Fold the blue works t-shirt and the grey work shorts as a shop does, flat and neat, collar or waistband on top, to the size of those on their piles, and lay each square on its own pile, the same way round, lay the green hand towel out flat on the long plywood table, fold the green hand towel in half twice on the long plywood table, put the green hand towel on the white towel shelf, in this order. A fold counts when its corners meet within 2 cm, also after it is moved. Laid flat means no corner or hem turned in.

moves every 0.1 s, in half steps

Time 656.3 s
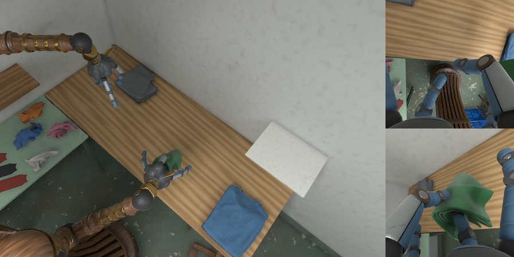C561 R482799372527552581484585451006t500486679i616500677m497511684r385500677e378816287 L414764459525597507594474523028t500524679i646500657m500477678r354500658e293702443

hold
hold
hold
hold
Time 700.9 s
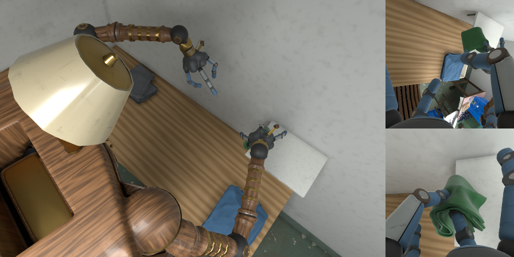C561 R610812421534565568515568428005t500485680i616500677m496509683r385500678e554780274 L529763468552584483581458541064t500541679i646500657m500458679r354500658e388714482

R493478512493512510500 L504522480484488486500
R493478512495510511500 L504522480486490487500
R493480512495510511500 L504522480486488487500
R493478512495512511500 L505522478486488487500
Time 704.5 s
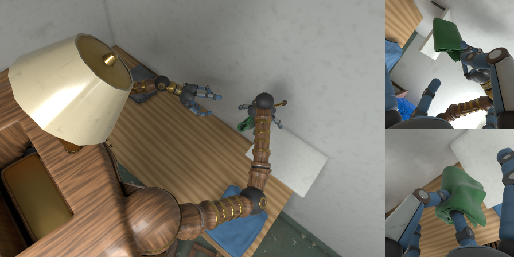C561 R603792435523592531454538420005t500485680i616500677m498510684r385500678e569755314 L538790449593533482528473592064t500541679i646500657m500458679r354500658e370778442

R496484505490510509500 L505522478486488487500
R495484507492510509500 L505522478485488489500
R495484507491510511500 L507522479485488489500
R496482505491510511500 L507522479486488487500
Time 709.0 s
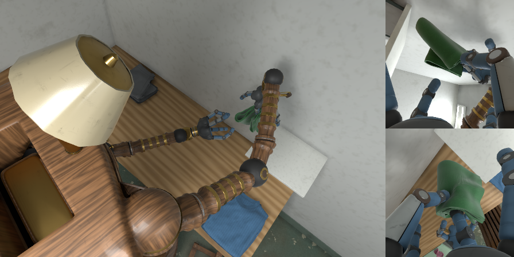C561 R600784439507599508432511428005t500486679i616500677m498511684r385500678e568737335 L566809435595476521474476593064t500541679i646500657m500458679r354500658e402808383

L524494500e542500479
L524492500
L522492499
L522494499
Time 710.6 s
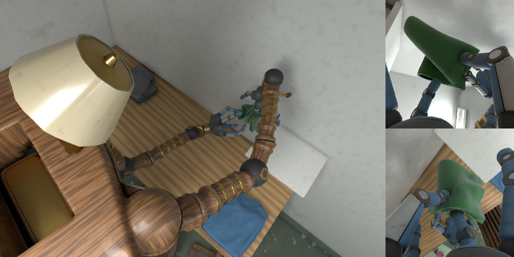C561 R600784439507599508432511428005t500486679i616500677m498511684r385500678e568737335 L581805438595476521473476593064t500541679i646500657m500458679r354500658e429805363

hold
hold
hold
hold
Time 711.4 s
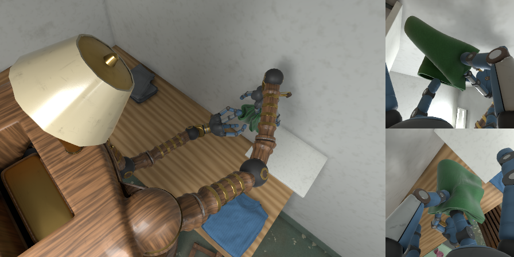C561 R600784439507599508432511428005t500486679i616500677m498511684r385500678e568737335 L581805438595476521473476593064t500541679i646500657m500458679r354500658e429805363

hold
hold
L493498501t500501500m500499500
L491496505t500507500m500494500e514496493
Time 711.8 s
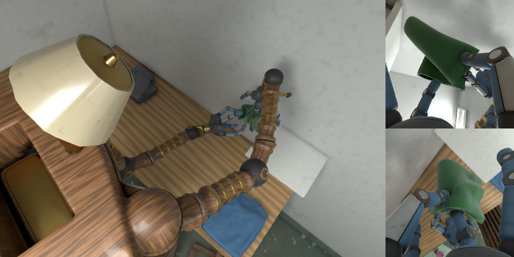C561 R600784439507599508432511428005t500486679i616500677m498511684r385500678e568737335 L581805439595476521473476593065t500542679i646500657m500457679r354500658e429805363

L491496505t500512500m500488500e518496488
L492496503t500511500m500489500e517496490
L489498506e512496497
L489498506e509496500
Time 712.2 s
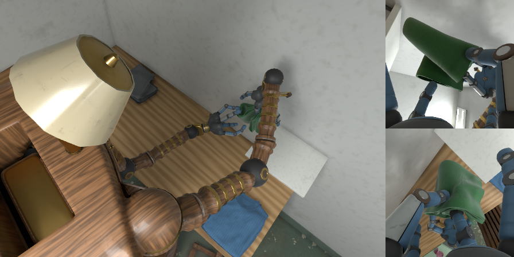C561 R600784439507599508432511428005t500486679i616500677m498511684r385500678e568737335 L579804440595476521473476593089t500554679i646500657m500446679r354500658e430805362

L489498506e512496499
L490496507e516496494
L491496505e518494493
L491498505e517494492
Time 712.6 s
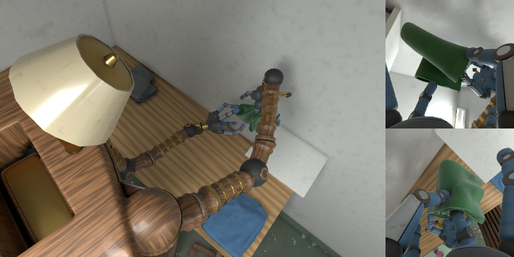C561 R600784439507599508432511428005t500486679i616500677m498511684r385500678e568737335 L578804442595476521473476593089t500554679i646500657m500445679r354500658e431805361

L493498501e516496494
Le512496497
hold
hold
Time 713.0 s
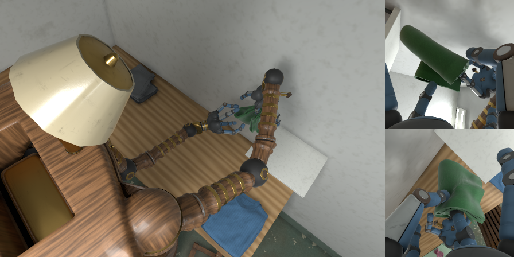C561 R600784439507599508432511428005t500486679i616500677m498511684r385500678e568737335 L578804442595476521473476593090t500554679i646500657m500445679r354500658e431804361

hold
hold
L494498499
hold
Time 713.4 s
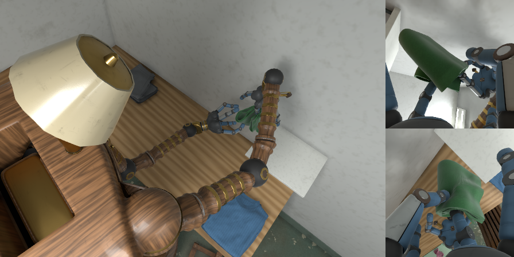C561 R600784439507599508432511428005t500486679i616500677m498511684r385500678e568737335 L578804442595476521473476593090t500554679i646500657m500445679r354500658e431804361

hold
hold
hold
hold
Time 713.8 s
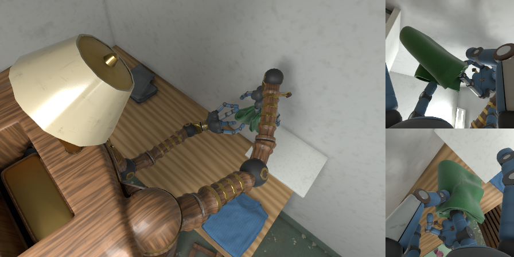C561 R600784439507599508432511428005t500486679i616500677m498511684r385500678e568737335 L578804442595476521473476593090t500554679i646500657m500445679r354500658e431804361

hold
hold
hold
hold
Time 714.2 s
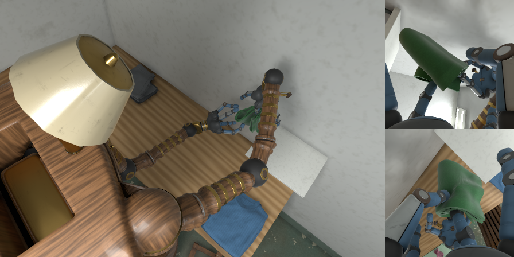C561 R600784439507599508432511428005t500486679i616500677m498511684r385500678e568737335 L578804442595476521473476593090t500554679i646500657m500445679r354500658e431804361

hold
hold
hold
hold
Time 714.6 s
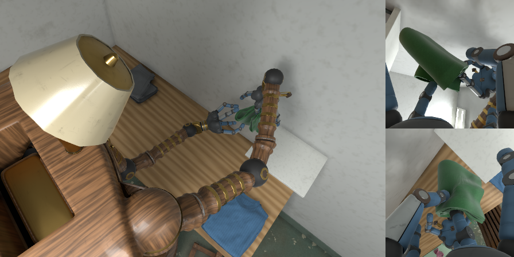C561 R600784439507599508432511428005t500486679i616500677m498511684r385500678e568737335 L578804442595476521473476593090t500554679i646500657m500445679r354500658e431804361

hold
hold
hold
hold
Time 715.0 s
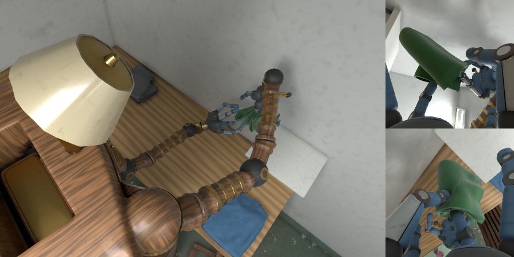C561 R600784439507599508432511428005t500486679i616500677m498511684r385500678e568737335 L578804442595476521473476593090t500554679i646500657m500445679r354500658e431804361

hold
hold
hold
hold
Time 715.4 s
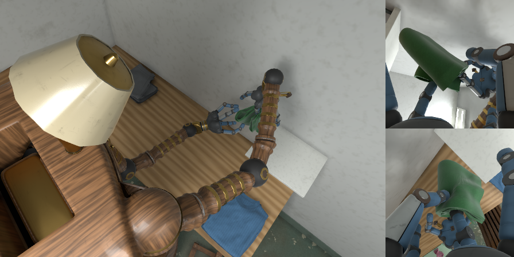C561 R600784439507599508432511428005t500486679i616500677m498511684r385500678e568737335 L578804442595476521473476593090t500554679i646500657m500445679r354500658e431804361

hold
hold
hold
hold
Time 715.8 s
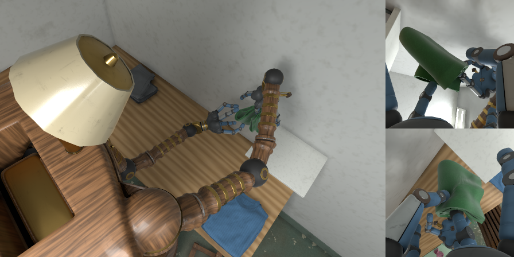C561 R600784439507599508432511428005t500486679i616500677m498511684r385500678e568737335 L578804442595476521473476593090t500554679i646500657m500445679r354500658e431804361

hold
hold
hold
hold
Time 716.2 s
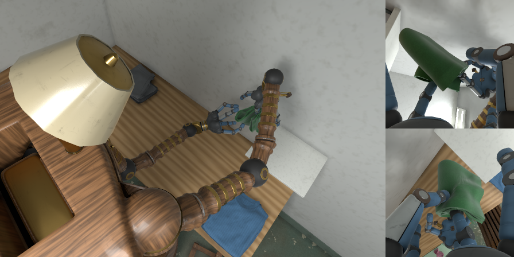C561 R600784439507599508432511428005t500486679i616500677m498511684r385500678e568737335 L578804442595476521473476593090t500554679i646500657m500445679r354500658e431804361

hold
hold
hold
hold
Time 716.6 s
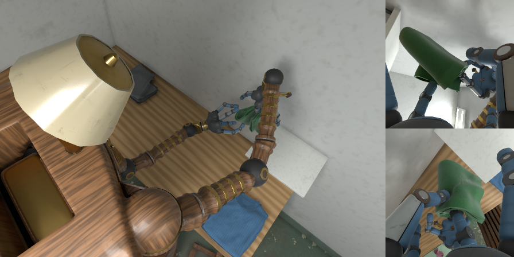C561 R600784439507599508432511428005t500486679i616500677m498511684r385500678e568737335 L578804442595476521473476593090t500554679i646500657m500445679r354500658e431804361

hold
hold
hold
hold
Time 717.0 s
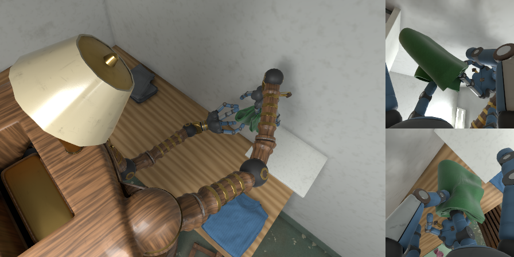C561 R600784439507599508432511428005t500486679i616500677m498511684r385500678e568737335 L578804442595476521473476593090t500554679i646500657m500445679r354500658e431804361

hold
hold
L500496500
L504496500
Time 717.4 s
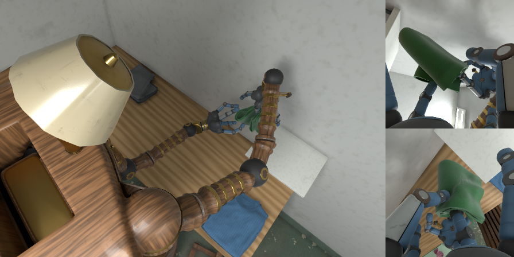C561 R600784439507599508432511428005t500486679i616500677m498511684r385500678e568737335 L578804442595476521473476593090t500554679i646500657m500445679r354500658e432804361

L504496500
L504496500
L505496498
L504496500
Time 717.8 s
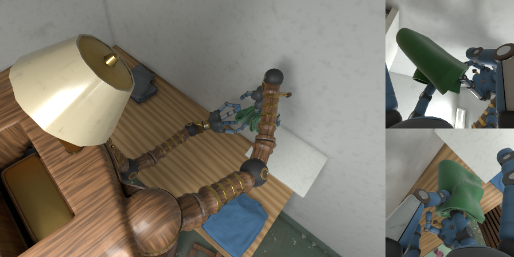C561 R600784439507599508432511428005t500486679i616500677m498511684r385500678e568737335 L580803443595476521473476593090t500554679i646500657m500445679r354500658e434803360

L502496501
hold
hold
hold
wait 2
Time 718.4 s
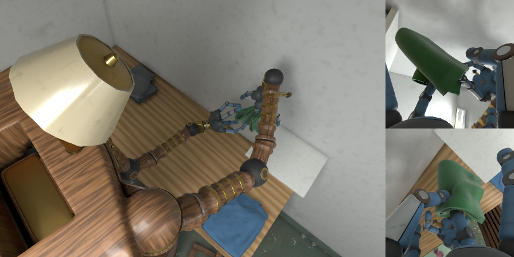C561 R600784439507599508432511428005t500486679i616500677m498511684r385500678e568737335 L581803443595476521473476593090t500554679i646500657m500445679r354500658e435803360

hold
L497498497t500495500m500506500
L496500494
Lt500495500m500506500
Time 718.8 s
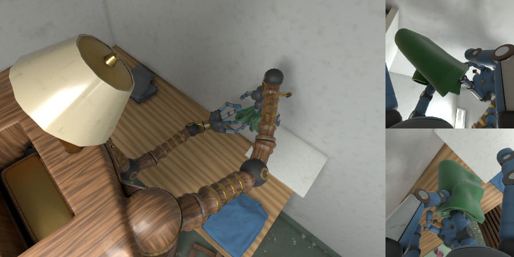C561 R600784439507599508432511428005t500486679i616500677m498511684r385500678e568737335 L581803443595476521473476593082t500551679i646500657m500449679r354500658e435803360

L497498497t500495500m500506500
L498498495t500495500m500506500
Lt500495500m500506500
L496500494t500495500m500506500
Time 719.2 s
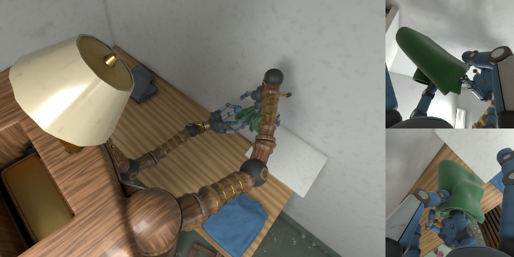C561 R600784439507599508432511428005t500486679i616500677m498511684r385500678e568737335 L581803442595476521473476593069t500544679i646500657m500456679r354500658e435803360

Lt500495500m500506500
L498498495t500495500m500506499
Lt500496500m500506499
L497500497t500496500m500505500
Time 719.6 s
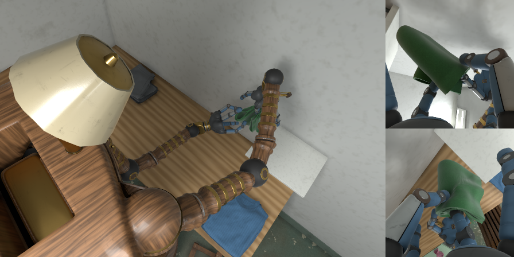C561 R600784439507599508432511428005t500486679i616500677m498511684r385500678e568737335 L581803441595476521473476593055t500538679i646500657m500463679r354500658e435803360

L495500496t500496500m500504500
L496498494t500496500m500504500
Lt500495500m500505500
L497498497t500495500m500505500
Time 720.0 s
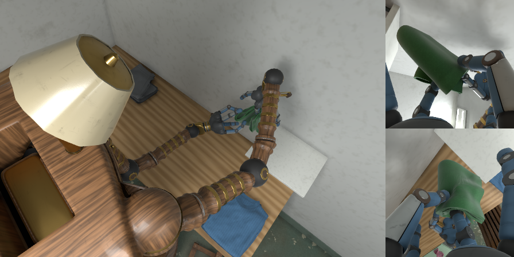C561 R600784439507599508432511428005t500486679i616500677m498511684r385500678e568737335 L581804441595476521473476593045t500533679i646500657m500468679r354500658e435803359

L497500497t500495500m500505500
L498500495t500495500m500505500
Lt500495500m500505500
L495498496t500495500m500505500
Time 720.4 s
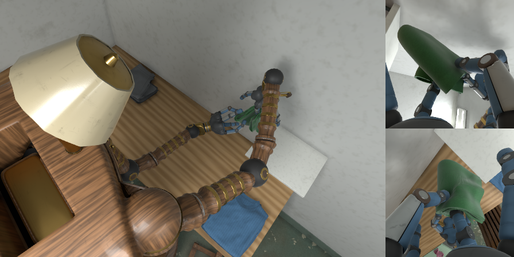C561 R600784439507599508432511428005t500486679i616500677m498511684r385500678e568737335 L582804440595476521473476593033t500526679i646500657m500474679r354500658e435803359

L495498496t500495500m500505500
Lt500495500m500505500
Lt500495500m500506500
Lt500495500m500506500
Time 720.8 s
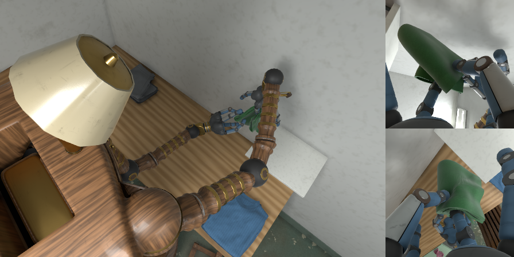C561 R600784439507599508432511428005t500486679i616500677m498511684r385500678e568737335 L582804440595476521473476593020t500520679i646500657m500480679r354500658e435803359

Lt500495500m500506500
Lt500495500m500506499
Lt500494500m500507499
Lt500494499m500507499
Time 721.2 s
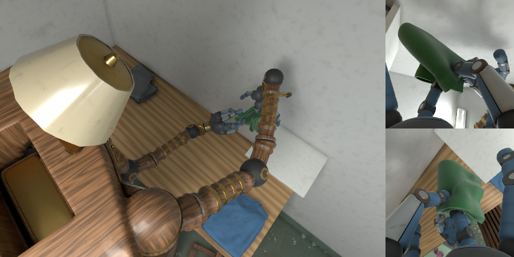C561 R600784439507599508432511428005t500486679i616500677m498511684r385500678e568737335 L582804440595476521473476593011t500515680i646500657m500485680r354500658e435803359

Lt500493499m500508499
Lt500494497i499500501m500507496
Lt500488494i496500504m500516491r504500504
Lt500482490i493500506m500524485r508500506
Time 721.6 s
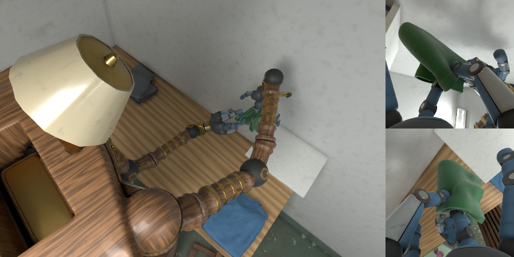C561 R600784439507599508432511428005t500486679i616500677m498511684r385500678e568737335 L582804440595476521473476593008t500514680i645500658m500486681r355500659e435803359

Lt500481489i492500507m500527484r508500506
Li490500508r508500506
Li493500505r508500506
Li494500504r508500505
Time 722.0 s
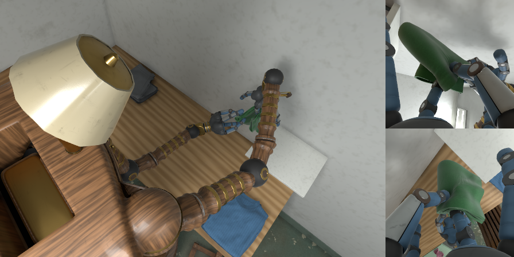C561 R600784439507599508432511428005t500486679i616500677m498511684r385500678e568737335 L582804440595476521473476593006t500513680i634500668m500487681r366500667e435803359

Li496500503r508500505
Li495500503r508500505
Lr508500505
Li498500501r509500505
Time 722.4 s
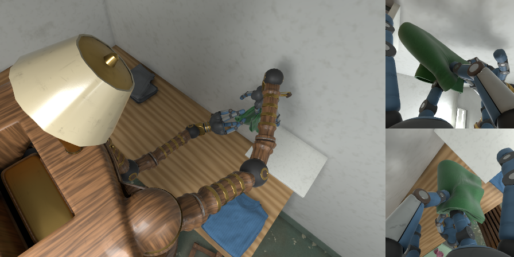C561 R600784439507599508432511428005t500486679i616500677m498511684r385500678e568737335 L582804440595476521473476593006t500513680i627500672m500487681r376500673e435803359

Li497500502
Li496500502
Li497500502r503500501
hold
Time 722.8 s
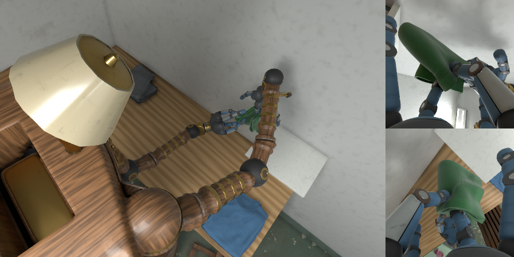C561 R600784439507599508432511428005t500486679i616500677m498511684r385500678e568737335 L582804440595476521473476593006t500513680i624500674m500487681r383500677e435803359

R493498501 L493500501i499500500r502500501 B500500499
R489498506 L489500504500498500500i500500499 B500500497
R484498511500498500500 L485498509i500500499 B501500495
R480496515500496500500 L481496509500496500500i496500502 B502500493
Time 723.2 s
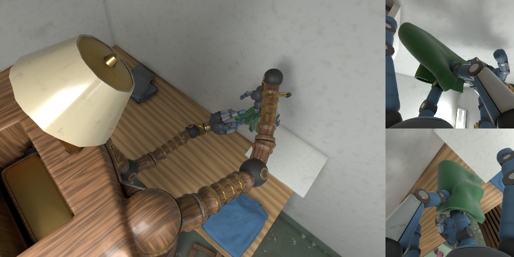C561 R600784439507599508432511428005t500486679i616500677m498511684r385500678e567737335 L581804440595476521473475593006t500513680i623500674m500487681r384500677e434803359

R479498519500496500500 L477498514i494500503 B503501491
R475498522500496500500 L474500519500496500500 B503501489
R471498527500494500500 L470500524500494500500i497500501 B503500487
R466498529500494500500 L466498522500494500500i497500501 B503500486
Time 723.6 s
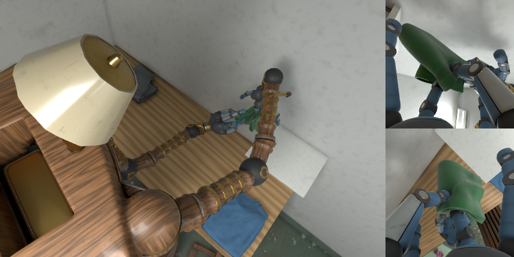C561 R600784440507599507432510427005t500486679i616500677m498511684r385500678e567736336 L581804440595477521473476593006t500513680i617500677m500487681r384500677e433805361

R464498528500494500500 L464498523500494500500 B503500484
R462496531500494500500 L460498526501492498500i499500500 B504500483
R461496533502494501500 L460498526501492498500 B504501483
R461498533502494501500 L462498527500492500500 B504501483
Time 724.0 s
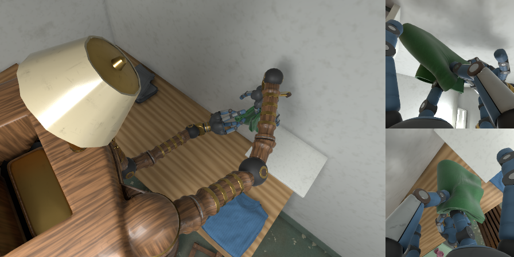C561 R600784439507599508432510428005t500486679i616500677m498511684r385500678e566734335 L581804440595476521473475593006t500513680i615500677m500487681r384500677e431806363

R460498537500492500500 L459498530498492499500 B504500482
R460496537500492500500 L457498529498494499500 B505500482
R461498533500492500500e477494538 L459496528500494500500e496500489 B505501482
R462498531500494500500 L461496529500492500500 B504501482
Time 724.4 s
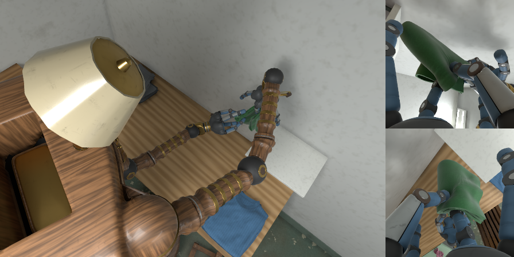C561 R600784440507599507432510427005t500486679i616500677m498511684r385500678e565733336 L581804440595477521474476593006t500513680i615500677m500487681r384500677e432806362

R462498531500494500500 L463496525501492498500 B503500483
R464496528501494498500 L464494523501494498500 B504500485
R468496523503494499500 L467496520500494500500 B504500486
R472498523502494501500 L471498520500494500500 B503501487
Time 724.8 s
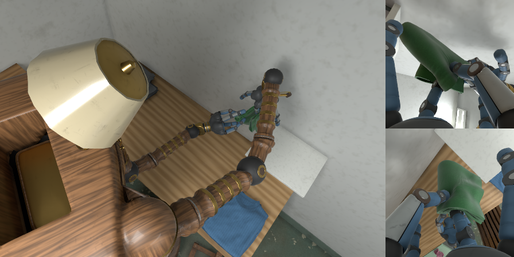C561 R600784439507599508432511428005t500486679i616500677m498511684r385500678e564732335 L581804440595477521473476593006t500513680i615500677m500487681r384500677e435806358

R476498520 L477498518 B502501489
R477496518500496500500 L478496516500496500500 B502500491
R481496513 L482496512 B502500492
R488498508500498500500 L488496503501498498500 B501500494
